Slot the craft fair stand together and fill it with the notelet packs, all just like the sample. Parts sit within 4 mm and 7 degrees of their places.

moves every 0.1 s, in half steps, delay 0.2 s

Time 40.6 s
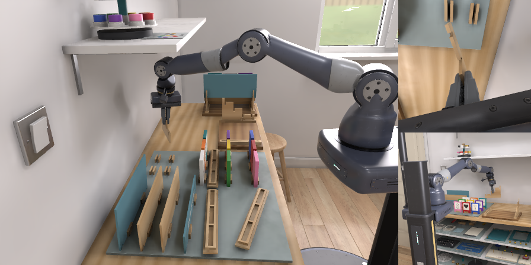C524 R468613533491599512406495466003e549533495

R557498572502464500500
R570498556502464498500
R583500541502464498500
R590500520502464500500
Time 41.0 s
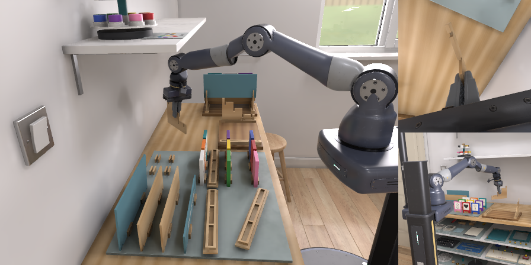C524 R478613551488599511419496442003e555530504

R597502503502464500500
R595504487502466498500
R595506477502464498500
R592506468500464498500
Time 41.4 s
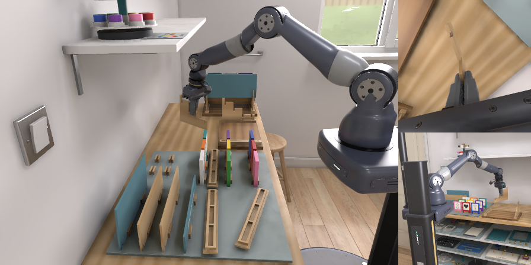C524 R496614557485598509437497422003e565515508

R589506463500464498500
R589510459500464500500
R587512459500464500500
R588514457502464498500
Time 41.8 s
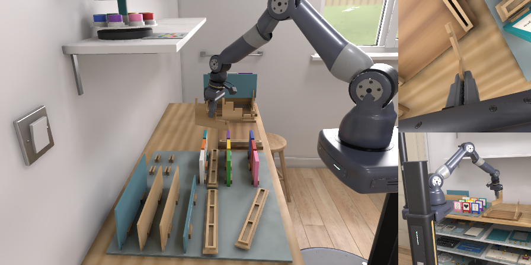C524 R516615552483598506461499408003e575503507

R582514456502466498500
R571516461500476500500
R558516469500486500500
R538514480
